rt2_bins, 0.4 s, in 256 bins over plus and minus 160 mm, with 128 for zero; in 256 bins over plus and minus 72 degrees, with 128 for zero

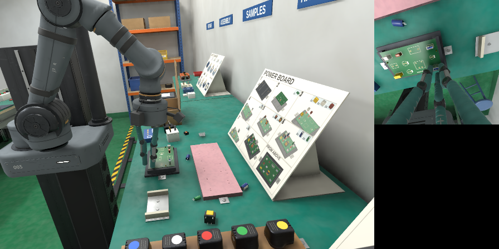R 148 360 39, 0 -13 -99, 88 47 -6, 18. Base. Camera 775 440 396, -93 7 -36, 10 99 -7

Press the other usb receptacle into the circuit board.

0 128 128 135 128 128 128 234 128 128 128
